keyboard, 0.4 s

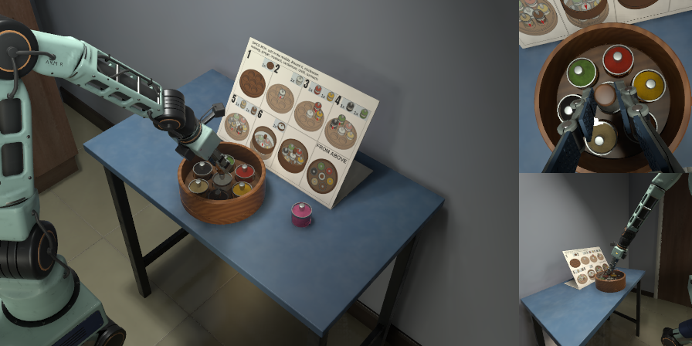R -100 939 977, 30 88 37, 78 0 -63, 28. Base. Camera 1053, 0 71 71, 100 0 0

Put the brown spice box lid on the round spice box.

> z25
